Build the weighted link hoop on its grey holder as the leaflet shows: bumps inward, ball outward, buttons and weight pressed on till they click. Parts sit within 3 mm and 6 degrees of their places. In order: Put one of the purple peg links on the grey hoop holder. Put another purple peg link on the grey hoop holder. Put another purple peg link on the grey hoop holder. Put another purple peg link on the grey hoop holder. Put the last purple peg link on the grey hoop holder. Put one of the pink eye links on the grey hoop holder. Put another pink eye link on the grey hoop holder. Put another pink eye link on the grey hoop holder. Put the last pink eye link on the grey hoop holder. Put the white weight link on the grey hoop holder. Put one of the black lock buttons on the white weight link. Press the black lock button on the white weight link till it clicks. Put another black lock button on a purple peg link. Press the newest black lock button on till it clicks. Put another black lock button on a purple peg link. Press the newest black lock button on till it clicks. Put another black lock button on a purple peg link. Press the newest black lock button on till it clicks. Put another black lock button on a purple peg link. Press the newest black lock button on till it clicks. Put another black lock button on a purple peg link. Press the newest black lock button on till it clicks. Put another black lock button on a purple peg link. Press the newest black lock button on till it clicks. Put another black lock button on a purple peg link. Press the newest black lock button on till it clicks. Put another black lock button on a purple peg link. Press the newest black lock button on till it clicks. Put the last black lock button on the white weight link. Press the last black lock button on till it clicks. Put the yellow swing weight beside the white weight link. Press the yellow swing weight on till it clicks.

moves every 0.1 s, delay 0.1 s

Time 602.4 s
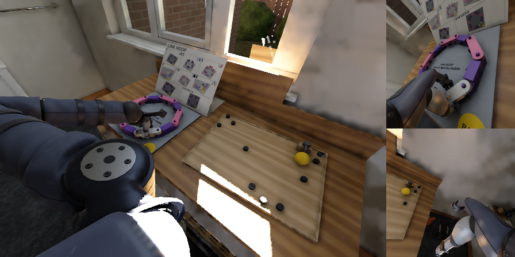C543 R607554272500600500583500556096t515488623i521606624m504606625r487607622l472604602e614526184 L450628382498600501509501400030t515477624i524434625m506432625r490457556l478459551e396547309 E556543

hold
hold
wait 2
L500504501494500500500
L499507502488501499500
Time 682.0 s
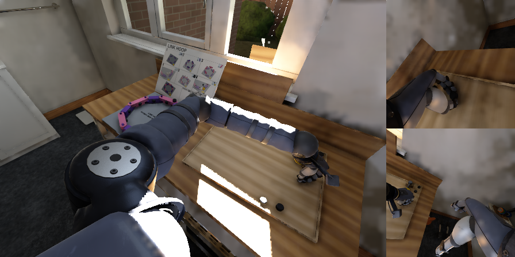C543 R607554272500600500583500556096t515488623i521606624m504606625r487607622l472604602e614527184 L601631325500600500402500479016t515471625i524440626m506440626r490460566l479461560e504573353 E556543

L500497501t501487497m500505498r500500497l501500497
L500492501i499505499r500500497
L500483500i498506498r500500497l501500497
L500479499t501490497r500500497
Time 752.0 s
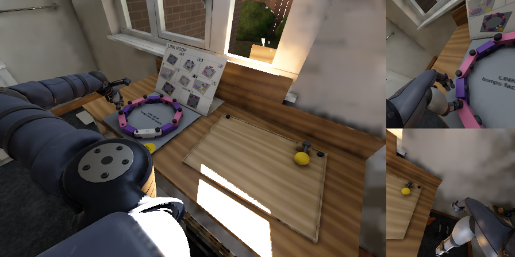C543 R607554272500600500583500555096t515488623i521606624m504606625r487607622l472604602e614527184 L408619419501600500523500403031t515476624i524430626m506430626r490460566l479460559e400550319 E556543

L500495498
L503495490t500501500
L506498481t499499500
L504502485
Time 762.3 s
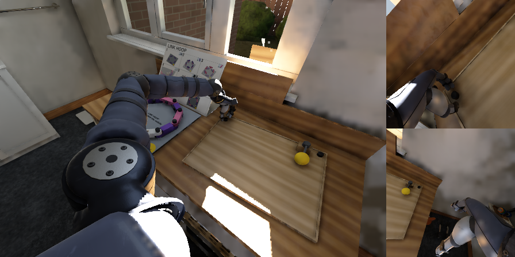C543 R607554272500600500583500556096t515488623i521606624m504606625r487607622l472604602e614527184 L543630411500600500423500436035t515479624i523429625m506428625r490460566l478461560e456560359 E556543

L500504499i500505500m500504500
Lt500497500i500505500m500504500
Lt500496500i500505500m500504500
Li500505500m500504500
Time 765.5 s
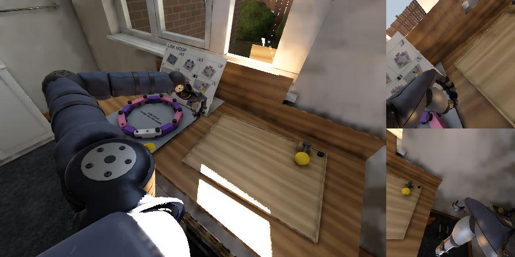C543 R607554272500600500583500556096t515488623i521606624m504606625r487607622l472604602e614526184 L504615396500600500429500430014t515470625i524442626m506441625r490458556l478458551e420551343 E556543

L438500487499496500500
L438500489499496500500
L438499491500497500500e473496457
L437499493500497500500e476499456
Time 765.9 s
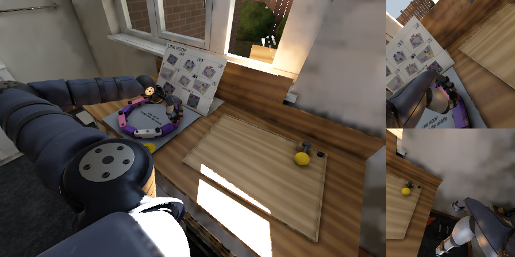C543 R607554272500600500583500556096t515488623i521606624m504606625r487607622l472604602e614527184 L478615391500600500432500426014t515470625i524442626m506441625r490458556l478458551e404549324 E556543

L437500495500497500500e482501461
L437500497499497501500e485504464
L437499500499496501500
L436499502500496500500
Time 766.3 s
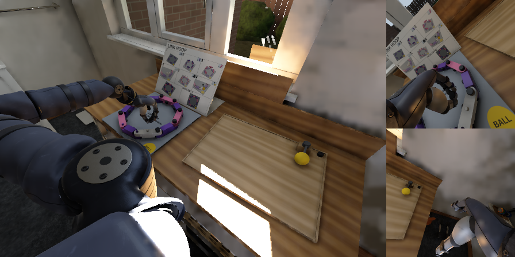C543 R607555272500600500583500556096t515488623i521606624m504606625r487607622l472604602e614527184 L447615390500600500437500423014t515470625i524442626m506441625r490458556l478458551e394551304 E556543

L436500503500497500500
L440499505500497500500
L454499505t501487496i498508497r500499500
L469500504500499501500
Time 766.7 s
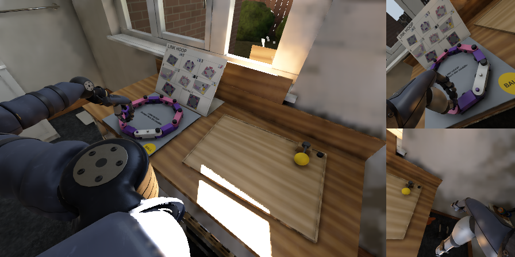C543 R607555272500600500583500556096t515488623i521606624m504606625r487607622l472604602e614527184 L425615391501600500440501420014t515470625i524442626m506441625r490458556l478458551e392555297 E556543

L485500503500499501500
hold
hold
hold
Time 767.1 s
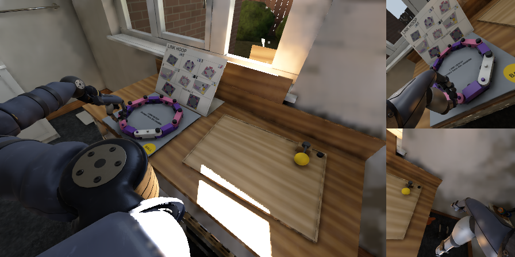C543 R607555272500600500583500555096t515488623i521606624m504606625r487607622l472604602e614527184 L419615392500600500441500419014t514470624i524443625m506441625r490457556l478458551e392556297 E556543

hold
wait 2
L501507499
L501514499
L501514499
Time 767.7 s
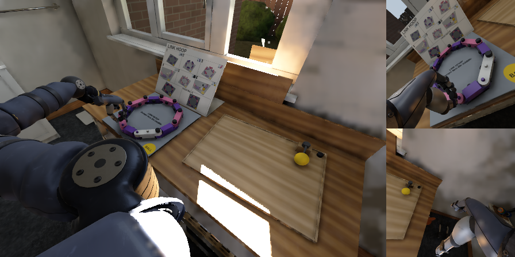C543 R607555272500600500583500555096t515488623i521606624m504606625r487607622l472604602e614527184 L419616392500600500441500419014t514470624i524443625m506441625r490457556l478458551e392556297 E556543

L500510500
L500507500
L500505499
L500505499
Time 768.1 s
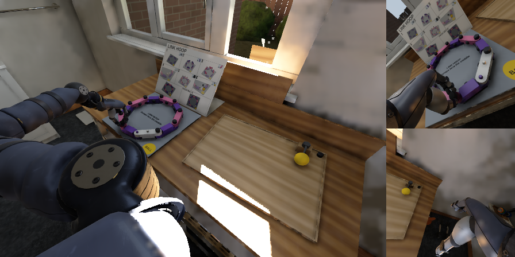C543 R607555272500600500583500556096t515488623i521606624m504606625r487607622l472604602e614527184 L419621392500600500441500420014t514470624i524443625m506441625r490457556l478458551e392558297 E556543

L500505500
L499506500
L499506500
Lt501487497m500503499
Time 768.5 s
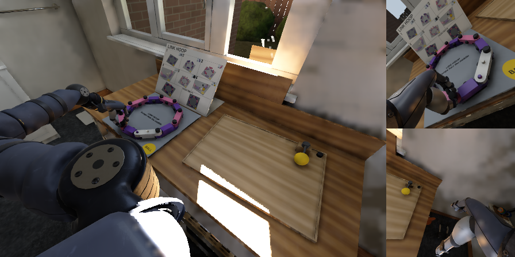C543 R607555272500600500583500556096t515488623i521606624m504606625r487607622l472604602e614527184 L419622392500600501441500420014t514471624i524443625m506441624r490457556l478458551e392559298 E556543

L499505500
hold
hold
hold
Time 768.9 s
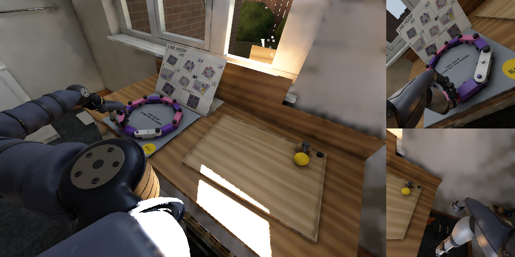C543 R607555272500600500583500556096t515488623i521606624m504606625r487607622l472604602e614527184 L419622392500600501441500420014t514471625i524443625m506441624r490457556l478458551e392559298 E556543

L499496500
L499487501
L500482501
L500484500499500500500
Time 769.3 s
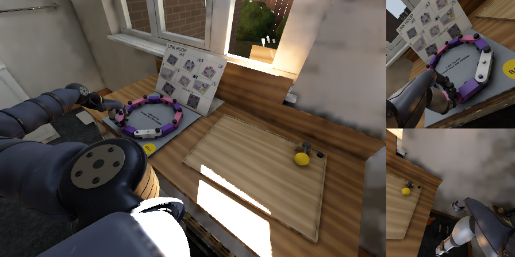C543 R607555272500600500583500555096t515488623i521606624m504606625r487607622l472604602e614527184 L419619392500600500441500419014t513470624i524443625m506440625r490457556l478458551e392557297 E556543

L500491500
hold
hold
Lt503488497i498508497m500505498
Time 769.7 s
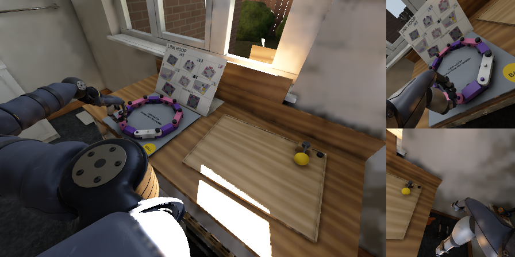C543 R607555272500600500583500556096t515488623i521606624m504606625r487607622l472604602e614527184 L419616392500600499441499419014t513470624i524443625m506440625r490457556l478458551e392556297 E556543

hold
hold
hold
L500497499t502491498i499506498m500503499
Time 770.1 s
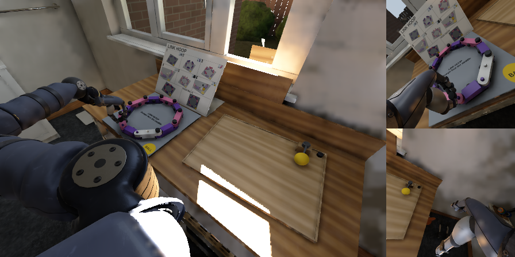C543 R607555272500600500583500556096t515488623i521606624m504606625r487607622l472604602e614527184 L419616392500600499441499419014t514471625i523443625m506440625r490457556l478458551e392556297 E556543

L500495498501500500500
L500496498
L500498499
hold
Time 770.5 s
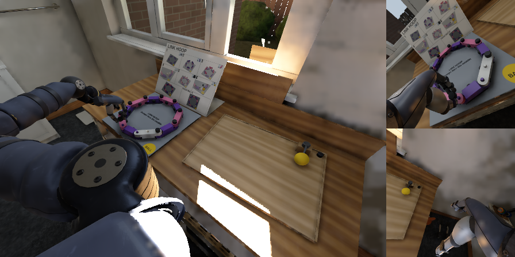C543 R607555272500600500583500555096t515488623i521606624m504606625r487607622l472604602e614527184 L419615392500600500441500419014t514471625i523443625m506440625r490457556l478458551e392556296 E556543

hold
hold
L500500500
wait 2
L500508500500499499500
L501514501
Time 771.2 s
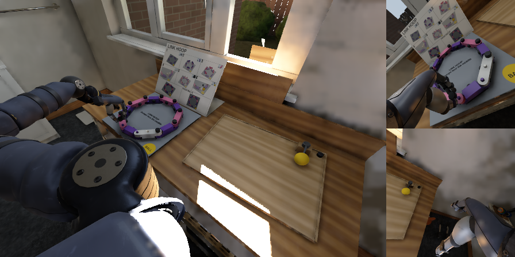C543 R607555272500600500583500556096t515488623i521606624m504606625r487607622l472604602e614527184 L419615392500600500441500419014t514471625i523443625m506440625r490457556l478458551e392556296 E556543

L501514501
L501510500
L500507499
L500505499
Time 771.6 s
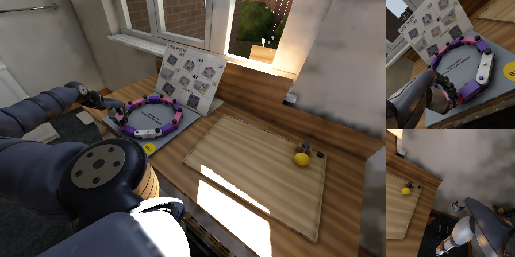C543 R607555272500600500583500556096t515488623i521606624m504606625r487607622l472604602e614527184 L420620392501600500442501419014t514471625i523443625m506440625r490457556l478458551e392558297 E556543

L500505500
L500505501
L500504500
L500503500
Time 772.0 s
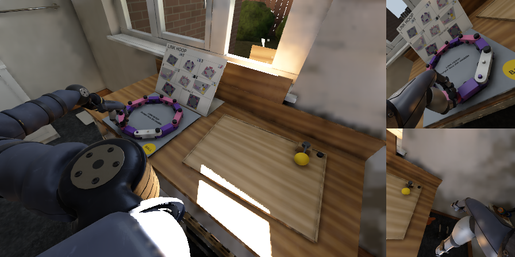C543 R607555272500600500583500555096t515488623i521606624m504606625r487607622l472604602e614527184 L419622392501600500441500419014t514471625i523443625m506440625r490457556l478458551e392559297 E556543

hold
hold
hold
Lt501495499i500503499m500502499
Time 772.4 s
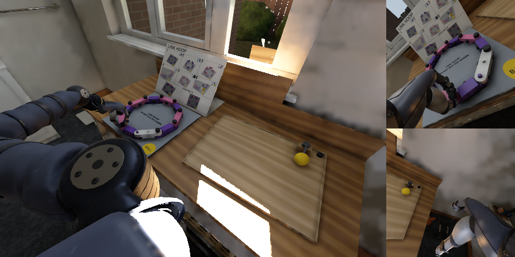C543 R607555272500600500583500555096t515488623i521606624m504606625r487607622l472604602e614527184 L419623392501600500441501419014t514471625i523443625m506440625r490457556l478458551e392559297 E556543

L500499500t500499500i500501500m500501500
L500498499t500501500i500498500m500498500
L500496499t500503500i499497500m500497500
L500493500t500504500i500496500m500496500
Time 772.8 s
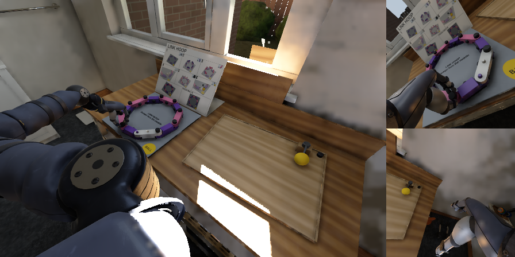C543 R607555272500600500583500555096t515488623i521606624m504606625r487607622l472604602e614527184 L419622392501600500441500419018t514473625i523441625m506438625r490457556l478458551e392559297 E556543

L500490500t501507500i500490500m500492500r500501502l500501501
L501489500t501503500i500491500r500500504l501503503
L501491501r500501504l500501504
L505495509500500501500t501499499r500503504l500501503
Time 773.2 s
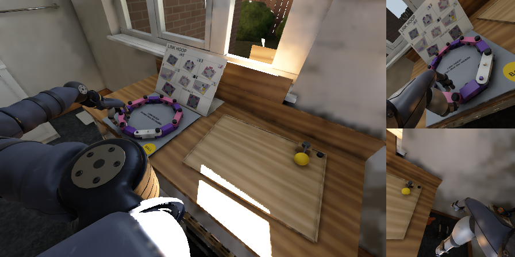C543 R607555272500600500583500555096t515488623i521606624m504606625r487607622l472604602e614527184 L420619392501600500441501419032t514478625i523432625m506431625r490458559l478460553e392558297 E556543

L509499517r500502504l500499504
L508503514r500502503
L502505505r500500502
L499504500r500500502l500500501
